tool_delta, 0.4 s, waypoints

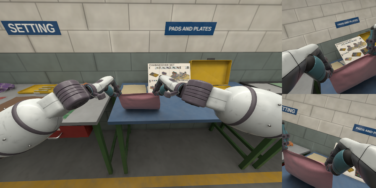R 87 259 503, -38 77 52, -7 -58 81, 0, tips 18 47 153, 30 58 153, 5 63 156. L -133 262 498, 37 77 52, -7 58 -81, 0, tips 18 -46 152, 30 -54 152, 7 -58 153. Base. Camera 1301, 0 48 88, 100 0 0

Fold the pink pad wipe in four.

R500522487512500506500t505513496i499495498m501494497 L505475491487501498500t506477491i499512494m500507496 B500500500
